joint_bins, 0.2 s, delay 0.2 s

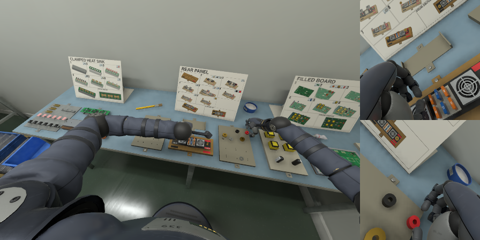R joints 47 50 -59 82 51 -48 22, 625 -309 829, 0 0 -100, 98 18 0, 17, tips 17 25 106, 17 69 107, 6 44 74, -10 40 66, -21 39 59. L joints 63 28 -89 111 26 -85 87, 493 46 862, 0 0 -100, -100 -1 0, 0, tips 18 -37 107, 18 -57 108, 6 -43 74, -10 -41 66, -22 -39 59. Torso joints 718. Base. Camera 127 15 1426, 64 13 -76, 19 -98 0

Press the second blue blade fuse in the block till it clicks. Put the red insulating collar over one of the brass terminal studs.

126 126 127 125 126 131 128 45 128 128 128 128 128 128 128 128 128 128 128 128 128 128 128 125 122 127 122 125 129 129 0 128 128 128 128 128 128 128 128 128 128 128 128 128 128 128 128 128 128 128
